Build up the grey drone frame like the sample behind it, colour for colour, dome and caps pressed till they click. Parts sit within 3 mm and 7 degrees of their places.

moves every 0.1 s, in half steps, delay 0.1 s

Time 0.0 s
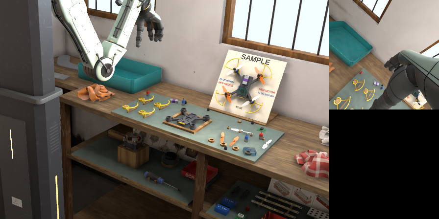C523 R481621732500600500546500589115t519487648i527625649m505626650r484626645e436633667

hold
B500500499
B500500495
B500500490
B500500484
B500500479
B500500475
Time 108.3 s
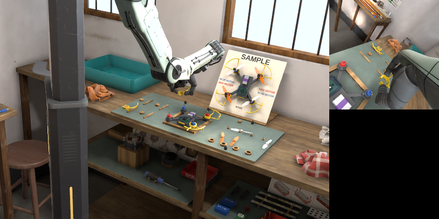C523 R526680722497600503404496526014t523533628i524579631m508554576r487552567e505623652

R509544492496486498500
R501554499
R500546500
R500528500
R499512499
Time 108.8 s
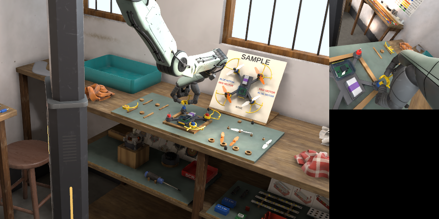C523 R528692720497600500401497516014t523533628i524579631m508554576r487552567e508620655

hold
hold
R500500500
R500502500
hold
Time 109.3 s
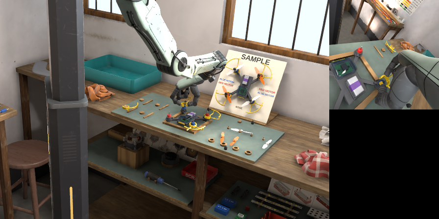C523 R528693720497600500401497516014t523533628i524579631m508554576r487552567e508620655

hold
hold
R500502500
R501506499501502501500
R501510499
R500510497503504500500
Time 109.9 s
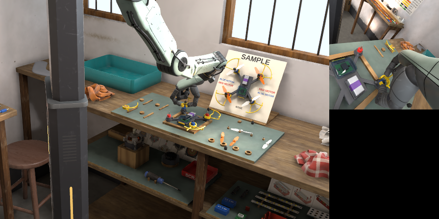C523 R528694720497600501402497517014t523533628i524579631m508554576r487552567e508620655

R501510499503504500500
R499510499
R500508500
R500510500
R500508500
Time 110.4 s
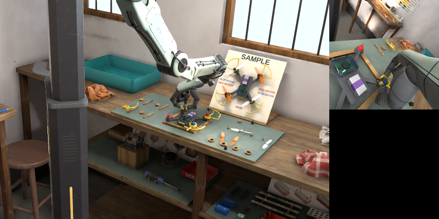C523 R528696720497600502402496519014t523533628i524579631m508554576r487552567e508620654

R500508500
R501510499
hold
hold
hold
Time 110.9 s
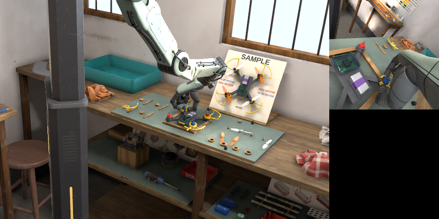C523 R528699720497600502402496519014t523533628i524579631m508554576r487552567e508620654

Rt499502499i500495498
R500498500t500501500i500498500
Rt500499500i501500500
Ri500501500
hold
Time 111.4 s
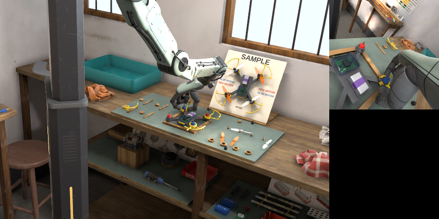C523 R528699720497600502402496519015t522532629i524580631m508554576r487552567e508620654

R500496500t500499500i499501500
R500482500t500497500i500502499
R497464500t500492501i499507499m500499503r500499503
R481448503500494500500t500494500m500500507r500498506
R459440508500486500500t500497500i499504500m500500507r500499506
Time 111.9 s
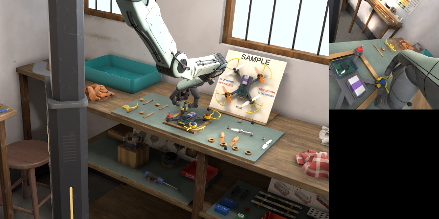C523 R528693720497600502402496518023t522527629i523585630m508553578r487552569e507621653

R430456515499476501500m500500507r500499507
R403480521499468501500m500500506r500499506
R387494524497464500500m500499505r500498505
R383498525497460500500m500500504
R381500524500460500500
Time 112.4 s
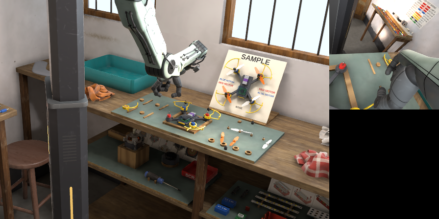C523 R504685725497600501400497491025t522526629i522587630m508553588r487549579e496624656

R381500524500460500500m500500501r500500501
R381502524499460501500
R384506524499462501500
R396522522500464500500
R410538520500470500500
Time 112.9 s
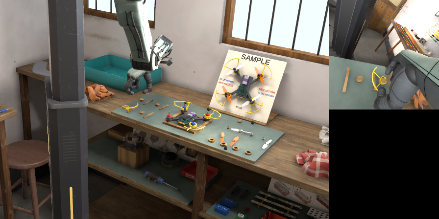C523 R471686732498600499411498454025t522526629i522587630m508553590r487549580e481621666

R440538511501480501500
R470530506501490501500
R491518502
R500506500501500501500
hold
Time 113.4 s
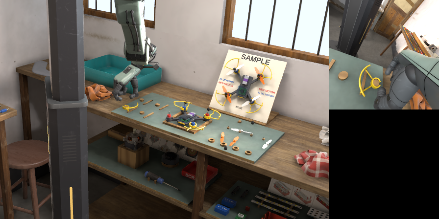C523 R460694734498600498418498442025t522526629i522587630m508553590r487549580e474615675

hold
hold
R502516493t500501500i500499500
R504534486501500501500t500504499i500497499m500500498r500500498
R502540487t500501500i500499500m499500500r500499500
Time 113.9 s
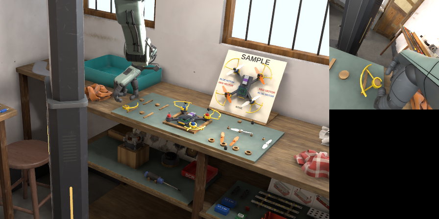C523 R460698733498600499418497442023t522527629i522586630m508552589r487549579e474616674

R502536493t500503499i500497499m500500499r500500499
R500526497t500499500i500500501m500500501r500500501
R500514500
R500506500
hold
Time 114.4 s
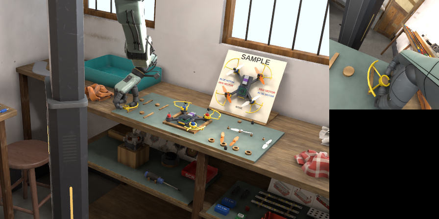C523 R460704732497600499418497442022t522527628i522585630m508552589r487549580e475613676

hold
Rt500501500i500498500
Rt500505500i501495500
Rt500508500
Rt500509500i501495500
Rt500502500i500495500
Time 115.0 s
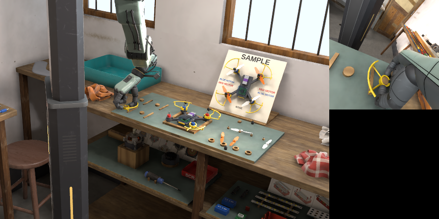C523 R460704732497600499418497442015t522532628i523581630m508552589r487549580e475614676

Rt500496499i500498499
Rt500498499i500496498m500500497r500500497
Rt501502499i501496498m500500496r500500496
R500496500
R500480500t501504499i501495499m500500496r500500497
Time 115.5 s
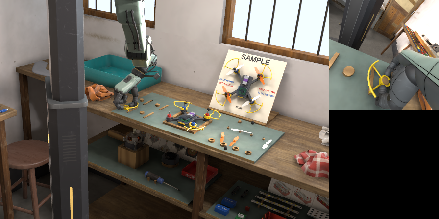C523 R460704732497600499418497442015t522532628i523579630m508553586r487549577e475614676

R500462500t500504499i501494499m500500496r500500497
R506450497500506500500r500500497
R510448491499514501500m500500496r500501497
R513448488499518501500m500500496r500501497
R521448484500526500500r500501497
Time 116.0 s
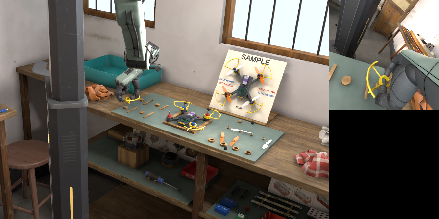C523 R461693731497600500414497448014t523533629i524578630m508553581r487549572e475620669

R528450480500536500500m500500497r500501497
R532452476499542501500
R540464469499552501500m500501498r500501498
R547482463499564501500
R553494460499570501500
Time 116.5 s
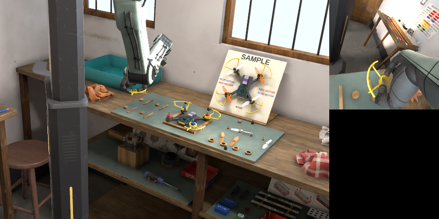C523 R470681724497600501401497487014t523533629i524578631m508553577r487551568e479630653

R553498460499570501500
R553500460500570500500
R553500460499570499500
R550500460499570499500
R551502461500570500500
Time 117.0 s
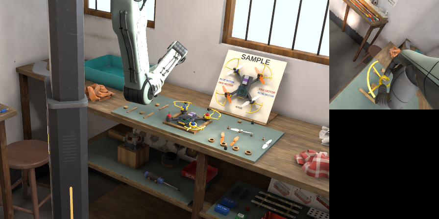C523 R485680713498600502414497552014t523533629i524578631m508554576r487551568e478640628

R553502460500570500500
R553500460499570499500
R551500461499570499500
R551502461500570497500
R551502461500568497500
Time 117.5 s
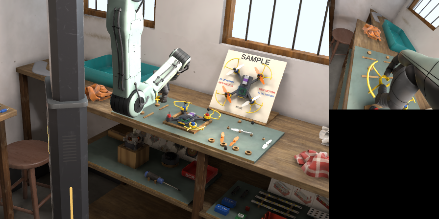C523 R501680701499600503473497596014t523533629i524578631m508554576r487551568e466644604

R548502464499564499500
R541508471499554499500
R531516477500542497500
R518534487500524497500
R506552495499508499500
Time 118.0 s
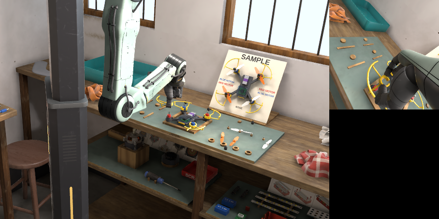C523 R511683694500600503516497599014t523533629i524578631m508554576r487551568e460643596

R500552500
R499542501
R500524500
Rt499502499i500496498r500501500
R500500500t499501499i500497499m500500501r500500501
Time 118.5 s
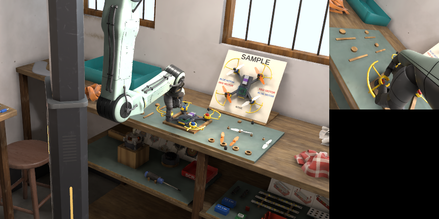C523 R511693694500600502517498598014t523533629i524578631m508554576r487551568e459643594

Rm500500503r500499503
R500502500m500499504
Rr500499503
hold
hold
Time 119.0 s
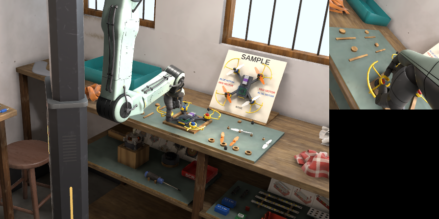C523 R511693694500600502517498598014t522533629i523579631m508553580r487550571e459643594

hold
R500506500501500501500m500500501r500500501
R499510501501502504500
R499512501
R500510500500500503500
R500508500
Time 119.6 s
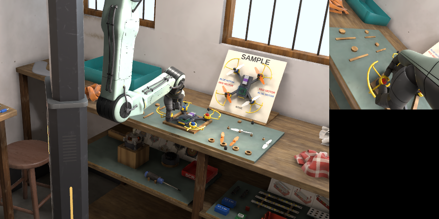C523 R511696694498600503518498598014t522533629i523579631m508553581r487550573e459643594

R500508500
R500510500
R500510500
R500508500
R500508500
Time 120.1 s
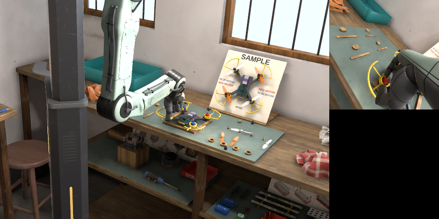C523 R511698694497600503518498598014t522533629i523579631m508553581r487550573e459643594

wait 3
Rt500501500i500498499
Rt500499500i500499500
Ri500501500
hold
R500500500t500499500i500501500
R500496500t500498500i500501500
R501482499t500494501i499506499
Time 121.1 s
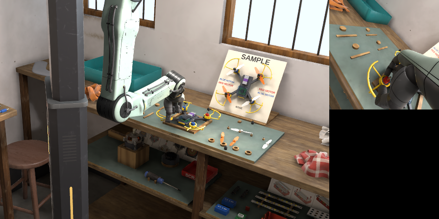C523 R511699694497600503518498598016t522531629i523580631m508553581r487550573e459643594

R506468495500504500500t500494500i499507499m500500504r500499503
R525458486500518500500t500496500i499505500m500500506r500499505
R545458472500532500500m500500506r500499506
R566472459500546500500t500501500m500500504
R583490449499558499500m500500503
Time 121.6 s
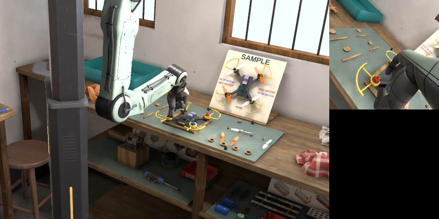C523 R518690690498600504535497594025t522525629i522587631m508552587r487549578e457643593

R592498446499564499500r500500501
R593500445497566497500
R595500444497568497500
R595500447497566497500
R595500447496566496500
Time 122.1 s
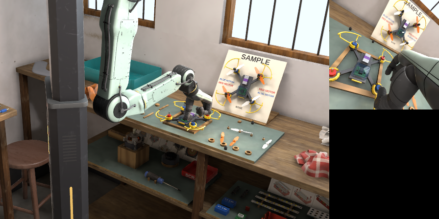C523 R543689675500600504583498556025t522526629i522587631m508552589r487549579e457643596

R593502445496566496500
R583506452497558497500
R569512459496548498500
R547516474496532498500
R523518487497516497500
